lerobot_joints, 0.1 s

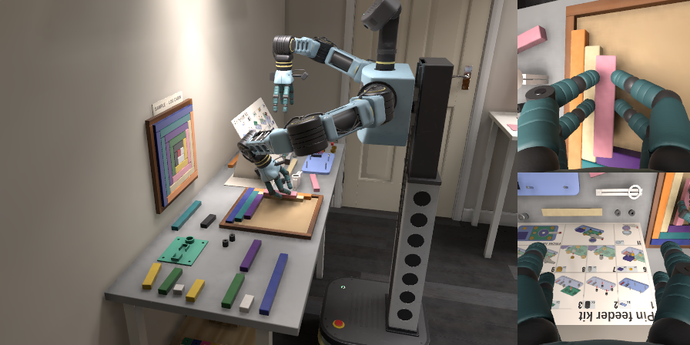R joints 112 26 -88 101 111 -97 -13, 409 -43 305, 0 0 -100, 0 100 0, 112, tips 19 -66 131, 19 66 131, -19 66 131, -19 -66 131. L joints 80 56 -101 102 113 -79 -54, 357 190 59, -46 -30 -84, -2 95 -32, 10, tips 18 15 130, 19 -12 129, -19 -17 131, -19 19 131. Torso joints 694. Base. Camera 93 1489 675, 24 -89 -38, -97 -26 -1
{"right_j1.pos": 111.7, "right_j2.pos": 25.7, "right_j3.pos": -88.3, "right_j4.pos": 100.6, "right_j5.pos": 111.3, "right_j6.pos": -97.1, "right_j7.pos": -13.5, "right_grip.pos": 100, "right_thumb_x.pos": 18.6, "right_thumb_y.pos": -65.8, "right_thumb_z.pos": 131.2, "right_index_x.pos": 18.6, "right_index_y.pos": 65.7, "right_index_z.pos": 131.2, "right_middle_x.pos": -18.6, "right_middle_y.pos": 65.7, "right_middle_z.pos": 131.2, "right_ring_x.pos": -18.6, "right_ring_y.pos": -65.7, "right_ring_z.pos": 131.2, "left_j1.pos": 79.5, "left_j2.pos": 56.4, "left_j3.pos": -101.3, "left_j4.pos": 102.0, "left_j5.pos": 112.7, "left_j6.pos": -79.5, "left_j7.pos": -54.0, "left_grip.pos": 9, "left_thumb_x.pos": 18.4, "left_thumb_y.pos": 14.7, "left_thumb_z.pos": 130.0, "left_index_x.pos": 18.6, "left_index_y.pos": -12.0, "left_index_z.pos": 129.2, "left_middle_x.pos": -18.6, "left_middle_y.pos": -16.8, "left_middle_z.pos": 130.8, "left_ring_x.pos": -18.6, "left_ring_y.pos": 19.2, "left_ring_z.pos": 131.3, "t1.pos": 694.1, "forward.pos": 0.0, "left.pos": 0.0, "turn_left.pos": 0.0}

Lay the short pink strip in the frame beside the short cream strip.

{"right_j1.pos": 111.7, "right_j2.pos": 25.7, "right_j3.pos": -88.3, "right_j4.pos": 100.6, "right_j5.pos": 111.4, "right_j6.pos": -97.1, "right_j7.pos": -13.5, "right_grip.pos": 100, "right_thumb_x.pos": 18.6, "right_thumb_y.pos": -65.8, "right_thumb_z.pos": 131.2, "right_index_x.pos": 18.6, "right_index_y.pos": 65.7, "right_index_z.pos": 131.2, "right_middle_x.pos": -18.6, "right_middle_y.pos": 65.7, "right_middle_z.pos": 131.2, "right_ring_x.pos": -18.6, "right_ring_y.pos": -65.7, "right_ring_z.pos": 131.2, "left_j1.pos": 79.2, "left_j2.pos": 56.3, "left_j3.pos": -101.4, "left_j4.pos": 101.7, "left_j5.pos": 112.5, "left_j6.pos": -79.2, "left_j7.pos": -54.3, "left_grip.pos": 9, "left_thumb_x.pos": 18.4, "left_thumb_y.pos": 15.1, "left_thumb_z.pos": 129.9, "left_index_x.pos": 18.6, "left_index_y.pos": -11.7, "left_index_z.pos": 129.1, "left_middle_x.pos": -18.6, "left_middle_y.pos": -10.8, "left_middle_z.pos": 128.7, "left_ring_x.pos": -18.6, "left_ring_y.pos": 12.6, "left_ring_z.pos": 129.5, "t1.pos": 694.1, "forward.pos": -0.2, "left.pos": -0.1, "turn_left.pos": 0.0}
